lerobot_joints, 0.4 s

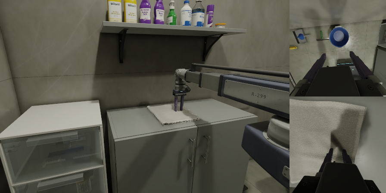R joints 91 116 116 0 -90 -1, 40 -803 820, 0 0 -100, -100 0 0, 30. L joints 0 162 180 0 -90 0, 793 170 820, 0 0 -100, 0 -100 0, 80. Torso joints 569. Camera 561 53 1182, -30 -92 -27, -95 31 0
{"right_j1.pos": 91.0, "right_j2.pos": 115.7, "right_j3.pos": 115.7, "right_j4.pos": 0.2, "right_j5.pos": -89.9, "right_j6.pos": -1.0, "right_grip.pos": 38, "left_j1.pos": 0.0, "left_j2.pos": 162.4, "left_j3.pos": 180.3, "left_j4.pos": 0.0, "left_j5.pos": -90.0, "left_j6.pos": 0.0, "left_grip.pos": 100, "t1.pos": 569.0}

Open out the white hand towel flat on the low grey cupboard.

{"right_j1.pos": 93.7, "right_j2.pos": 115.8, "right_j3.pos": 115.8, "right_j4.pos": -0.1, "right_j5.pos": -89.9, "right_j6.pos": -3.7, "right_grip.pos": 38, "left_j1.pos": 0.0, "left_j2.pos": 162.4, "left_j3.pos": 180.3, "left_j4.pos": 0.0, "left_j5.pos": -90.0, "left_j6.pos": 0.0, "left_grip.pos": 100, "t1.pos": 569.0}
